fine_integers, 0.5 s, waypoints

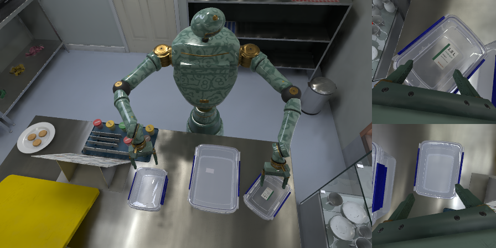R 629 -277 204, 36 11 -93, 29 -96 0, 98. L 656 369 98, 51 -3 -86, -5 -100 0, 97. Base. Camera 1062 34 1204, -57 -10 -82, -9 99 -7
62861,-27719,20420,-29974,-4371,-5858,9800,65650,36941,9827,30117,-813,8250,9718,0,0,0

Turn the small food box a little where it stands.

63028,-27696,20347,-29982,-4371,-5831,9800,65073,35620,8825,30856,4223,8230,9800,9,10,-3
